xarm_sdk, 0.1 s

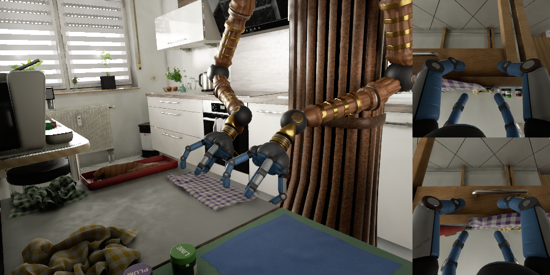R 478 -151 756, 76 0 -64, 46 70 54, 104, tips 0 -62 179, 62 0 179, 0 62 178, -62 0 179. L 479 86 756, 77 0 -64, -45 71 -54, 104, tips 0 62 179, 62 0 179, 0 -62 179, -62 0 179. Base. Camera 1007 630 1100, -58 -79 -22, -80 60 -5
right.set_servo_cartesian([477.7, -150.8, 756.3, 139.8, 32.4, 122.4])
right.set_gripper_position(452)
right.move_thumb(0.0, -62.0, 178.6)
right.move_index(61.8, 0.2, 178.7)
right.move_middle(0.0, 61.6, 178.4)
right.move_ring(-61.7, -0.2, 178.7)
left.set_servo_cartesian([479.0, 86.4, 756.2, -139.9, 32.8, -123.0])
left.set_gripper_position(453)
left.move_thumb(0.0, 61.8, 178.8)
left.move_index(61.7, -0.3, 178.8)
left.move_middle(-0.2, -61.9, 178.7)
left.move_ring(-61.7, 0.0, 178.9)
base.move(0.0, 0.0, 0.0)

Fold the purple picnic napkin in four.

right.set_servo_cartesian([476.5, -150.0, 758.0, 139.8, 32.5, 122.4])
right.set_gripper_position(420)
right.move_thumb(0.0, -58.0, 177.6)
right.move_index(55.8, 0.2, 177.7)
right.move_middle(0.0, 55.6, 177.5)
right.move_ring(-55.7, -0.2, 177.7)
left.set_servo_cartesian([477.4, 86.4, 758.8, -139.9, 32.8, -123.0])
left.set_gripper_position(413)
left.move_thumb(0.0, 56.7, 177.8)
left.move_index(54.7, -0.3, 177.8)
left.move_middle(-0.2, -54.9, 177.7)
left.move_ring(-53.7, 0.0, 177.9)
base.move(-0.1, 0.0, 0.0)
